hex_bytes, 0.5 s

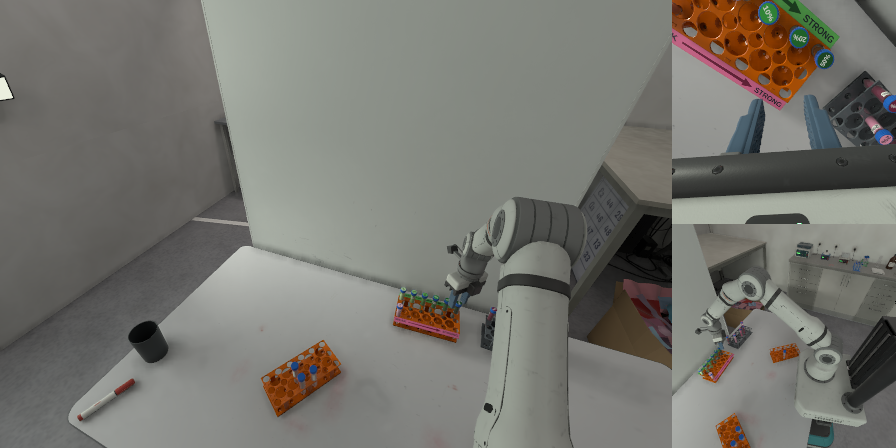R 381 713 598, -1 100 1, 93 0 37, 36. Base. Camera 872, 0 57 82, 100 0 0

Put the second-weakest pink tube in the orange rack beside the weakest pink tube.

4CFCBE8387FF7EC85CABA800800800
